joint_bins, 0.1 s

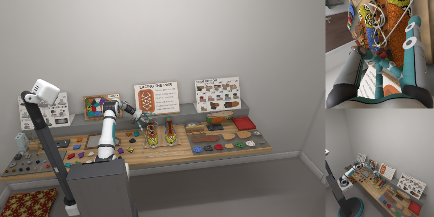R joints 6 52 71 -54 74 11, 678 -260 147, -16 -77 -62, 97 1 -25, 1, tips 0 -8 133, 95 -31 143, 4 5 131, -7 7 134, -89 -29 145. Torso joints 693. Base. Camera -833 -279 1203, 85 -6 -53, -10 -99 -5

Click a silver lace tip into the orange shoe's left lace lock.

128 128 128 128 128 128 2 128 128 128 128 128 128 128 128 128 128 128 128 128 128 128 128 128 128 128
